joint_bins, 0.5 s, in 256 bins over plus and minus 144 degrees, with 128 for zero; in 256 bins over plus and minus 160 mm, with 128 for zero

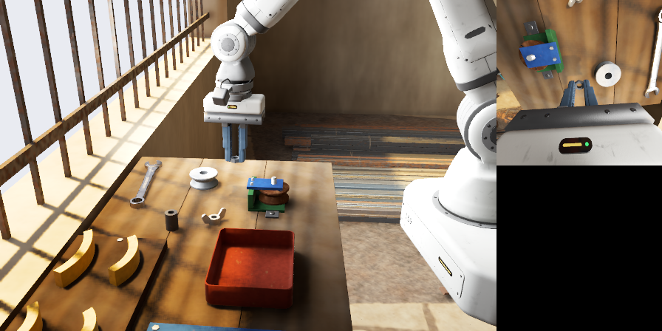R joints 19 21 115 0 44 -95, 496 -151 70, 1 0 -100, 97 -25 1, 16. Torso joints 341. Camera 551 766 456, -8 -91 -41, -100 9 -1

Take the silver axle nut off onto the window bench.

128 133 129 128 122 129 24 128
